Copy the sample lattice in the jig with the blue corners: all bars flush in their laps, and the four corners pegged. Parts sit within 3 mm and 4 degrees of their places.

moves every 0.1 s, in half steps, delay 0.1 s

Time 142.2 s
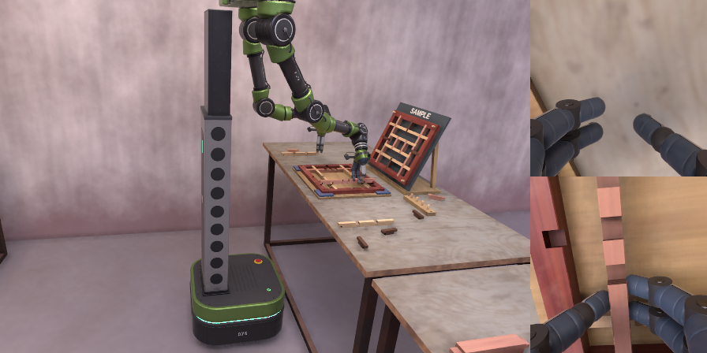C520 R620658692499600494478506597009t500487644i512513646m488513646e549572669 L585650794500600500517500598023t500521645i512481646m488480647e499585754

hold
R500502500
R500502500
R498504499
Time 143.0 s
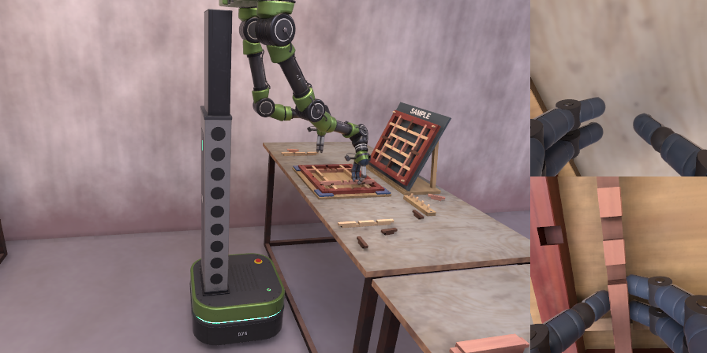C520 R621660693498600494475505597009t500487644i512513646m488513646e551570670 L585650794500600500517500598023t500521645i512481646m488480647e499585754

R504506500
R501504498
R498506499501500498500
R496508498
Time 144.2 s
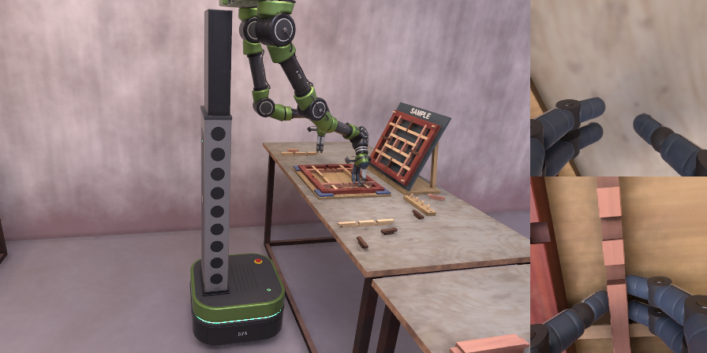C520 R621663694497600500475499597009t500486645i512512646m488512646e551571669 L585650794500600500517500598023t500521645i512481646m488480647e499585754

R499504493
R500502494504500502500
R500502496
R501504498
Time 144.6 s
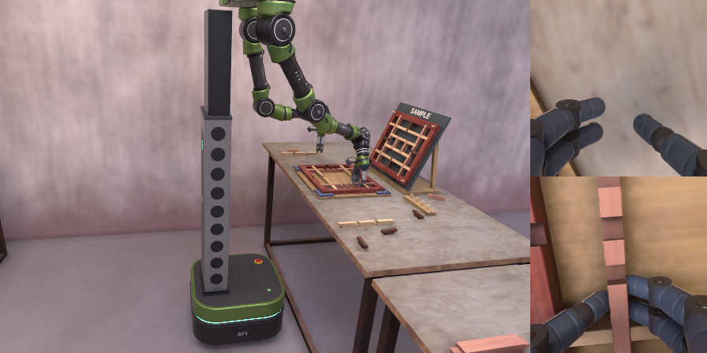C520 R621664693496600505475494597009t500487644i512513646m488512646e551571668 L585650795500600500517500598023t500521645i512481646m488480647e499585754

R498504499
R497506501
hold
hold
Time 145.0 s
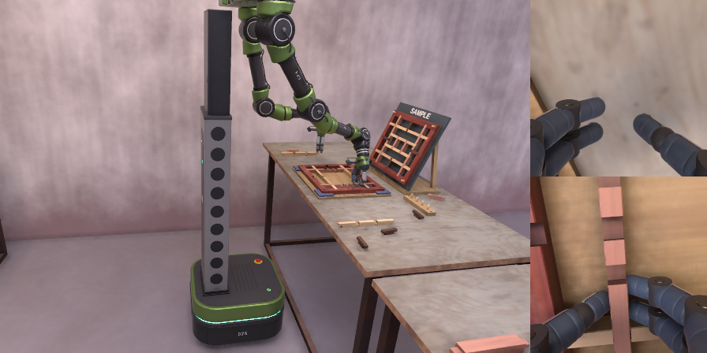C520 R621665693496600505475494597009t500487644i512513646m488512646e552571668 L585650794500600500517500598023t500521645i512481646m488480647e499585754

Rt500511496m500489495
hold
hold
Rt500506498i500494497m500494498
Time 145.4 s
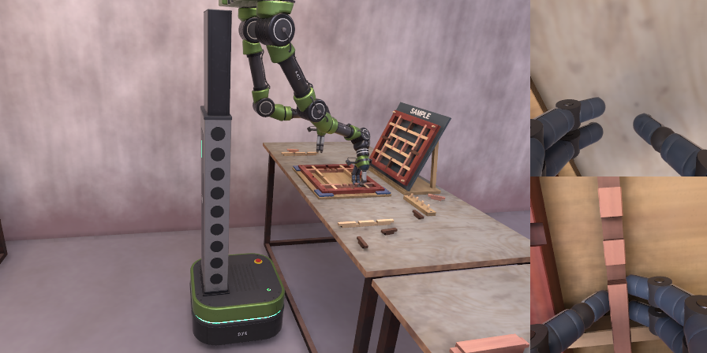C520 R621665693496600505475495597009t500487644i512513646m488512646e552571668 L585650794500600500517500598023t500521645i512481646m488480647e499585754

Rt500501500i500500501m500500501
Rt500499500i500501500m500501500
Rt500497500i500502500m500502500
Rt500496500i500503499m500504499
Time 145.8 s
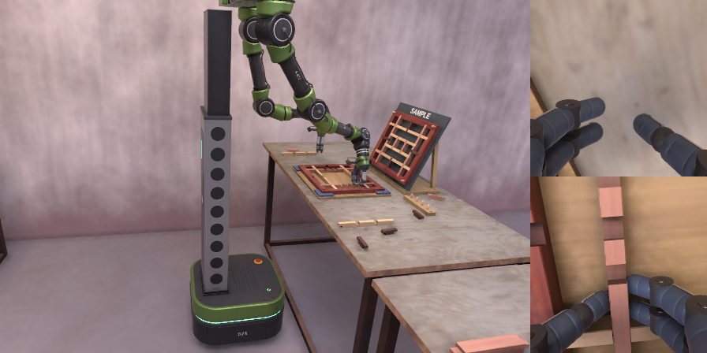C520 R621665693496600505475495597011t500486644i512515647m488514646e552571668 L585650794500600500517500598023t500521645i512481646m488480647e499585754

Rt500496501i500503500
Rt500495501
Rt500495502
R499500497t500494502i500501500 L497498503500498500500
R497492497t500494502 L492498508500496500500
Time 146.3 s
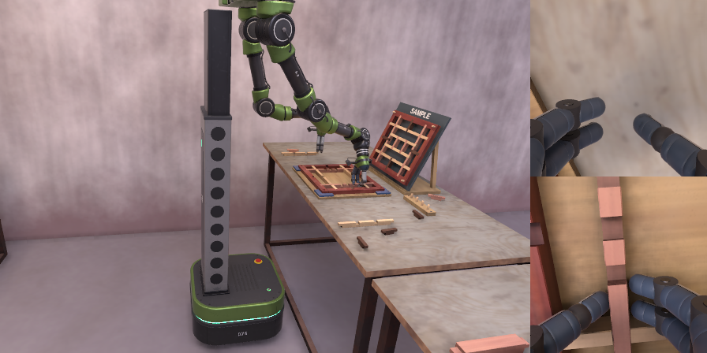C520 R621665693496600505475494597015t500485643i512517646m488517646e552571668 L585650794500600500517500598023t500521645i512481646m488480647e499585754

R498478495t500493502 L478498528500490500500
R498462490500498500500 L455498557500480500500
R497446475501492498500t500500501i500501500m500501501 L427500591500468500500
R494440448499484497500t500502500m500502501 L407502619500458500500
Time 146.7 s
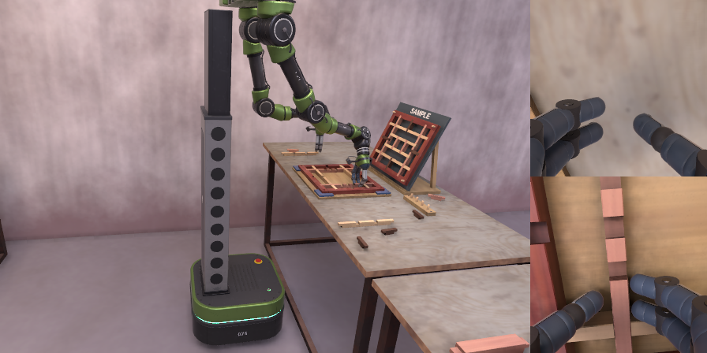C520 R621661693496600505475494597022t500478645i512518646m488517646e548574665 L581650801500600500510500600023t500521645i512481646m488480647e497585755

R494442415497474497500t500502500i500501500 L399504627500456500500
R493450382497464497500i500501500 L404508620502458501500
R493464356495456496500 L424510594502466501500
R492480343495454496500 L450508564502476501500
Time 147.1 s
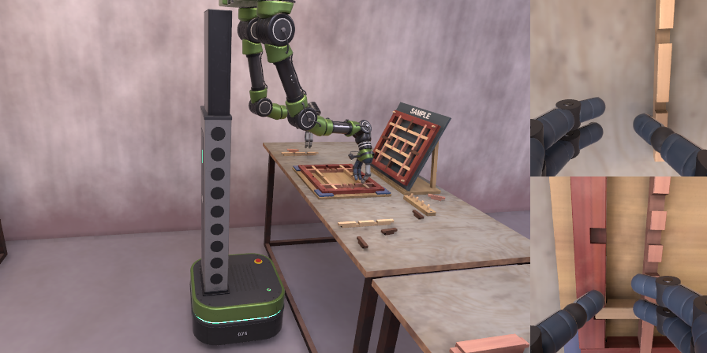C520 R621652678497600504460495591022t500480645i512519647m488519647e536581655 L565652821500600499485501599023t500521645i512481646m488480647e495585758

R493490350495456496500t500499500 L473504534
R493496371496464494500
R494498404496474494500
R495500439497484497500
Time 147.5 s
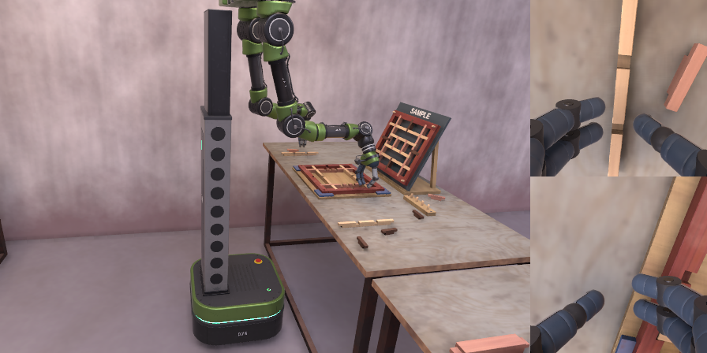C520 R620650654499600501439498579023t500479645i512519647m488519647e526585646 L560653827500600500478500598023t500521645i512481646m488480647e495585759

R496500468
R498498488498496499500 L500500500
hold
R498498499
